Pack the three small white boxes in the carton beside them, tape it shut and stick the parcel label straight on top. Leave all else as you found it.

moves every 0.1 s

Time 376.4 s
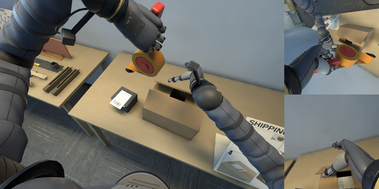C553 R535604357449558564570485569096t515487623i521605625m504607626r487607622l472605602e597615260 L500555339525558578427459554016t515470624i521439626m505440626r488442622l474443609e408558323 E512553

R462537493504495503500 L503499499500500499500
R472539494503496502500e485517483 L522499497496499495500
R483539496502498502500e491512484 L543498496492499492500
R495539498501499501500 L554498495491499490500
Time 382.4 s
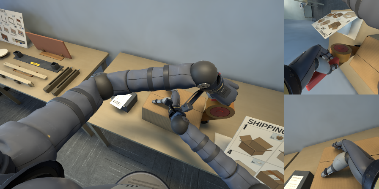C553 R522638356444552565567482572096t517487623i521605625m504607626r487608621l475603602e585627248 L570606330526573563417483554014t523469625i519437626m504443625r488449620l473444609e462585323 E512553

Rt475505497l495489505 L496503506501499503500t492464483l500501500
hold
L497501505t491464483m500505498r500501500l500501500
L496494505
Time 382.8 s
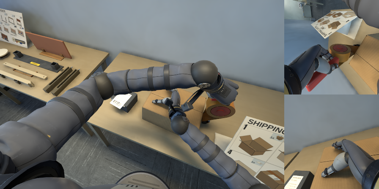C553 R522638355444552565567483572096t517488623i521605625m504607626r487608621l476602603e585627247 L570606330526573564418482554014t523469625i517436626m504443625r488450620l473445609e463585323 E512553

Rr497495501l494489505 L495485506500499502500t489464483
Rt476505497 L494479506500499501500r500499501
Rt477505497 L492479506499499500500t488465483r500498501
L489484508498499497500
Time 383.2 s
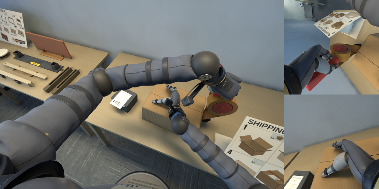C553 R522638355444552565567483572096t517487623i521605625m504607626r487608621l476602603e585627247 L568599330527573563417484554014t522469625i517436626m503443625r488450621l473446609e462582324 E512553

L486489510497500493500t487465483l500499500
Rt476505497r497495502 L484493511496500491500
Rt476506497 L484495511495499491500t488464482i502530487
Rr497494502 L484498512496499493500
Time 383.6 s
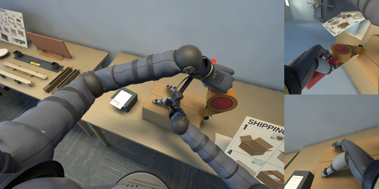C553 R522638355444552565567482572096t517487623i521605625m504607626r487608621l476602603e586627247 L563594333537573558416500554015t520469625i518436626m503442625r488449621l473445609e453586324 E512553

Rt475506497l495489505 L484502512496500494500
Rt476505497 L483504512497500495500t489463482i499528488r500501499l500501500
Rt477505497r498494502 L484504512497499495500
L489503509
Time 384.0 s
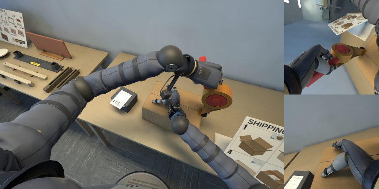C553 R522638355444552565567482572096t517487623i521605625m504607626r487608621l476601604e585627247 L557594336546571554417513554016t518470625i518437625m503442625r488448621l473445609e443591323 E512553

Rr498494502 Li502530486m501507497r500503499
Rr498493501
Rt478505498
Rt479505498 L498505504500501502500
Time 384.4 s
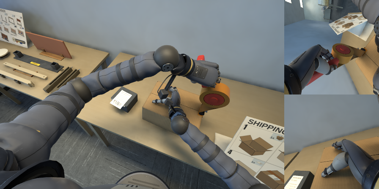C553 R522638355444552565567482572096t517488623i521605625m504607626r488606621l476600604e586627247 L556594336546571554417514554016t517471625i519437625m504442625r487448621l473446609e442591323 E512553

L493506505501504503500
R500515501 L487507506501506505500
R500505501 L484508508501505505500i500527488
R498494498r497495502l494490504 L484508509501503504500
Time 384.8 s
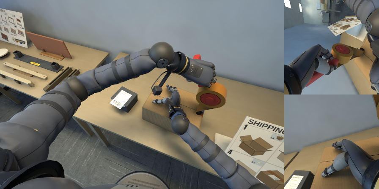C553 R522637355444552564567483572096t514489623i521605625m504607626r487604622l476598605e586627248 L552594337548571551420511559016t517471625i520437625m504442625r488448621l473446609e438590323 E512553

R493490484499501500500t481504497e501501493 L486508509
R487491468501502499500t487501497r501503500l495496501e496506482 L487508508t491461481m501506498r500501500
R481495456502503498500t495498498r502505499l500508497e489511473 L487507506
R478498452502504498500t500497499l502512496e484512468 L487507506
